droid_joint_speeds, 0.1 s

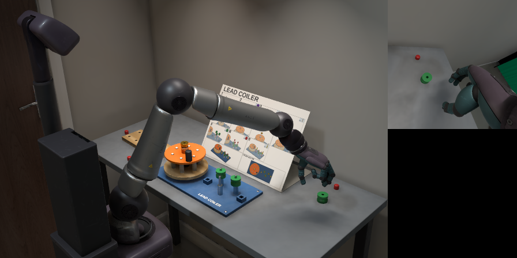R joints 32 27 6 88 -29 34 41, 570 -292 919, 0 0 -100, 66 -75 0, 49, tips 15 15 124, 24 79 126, 7 79 126, -10 40 66, -21 39 60. Torso joints 543. Base. Camera -529 -981 1733, 59 68 -44, 74 -67 -5

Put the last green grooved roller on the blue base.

[0.14, 0.53, 0.34, -0.45, 0.09, -0.17, -0.67, 0.48, 0.000, 0.000, 0.000, 0.000, 0.000, 0.000, 0.000, 0.000, 0.000, 0.000, 0.000, 0.000, 0.000, 0.000, 0.000, 0.000, 0.000, 0.000, 0.00]
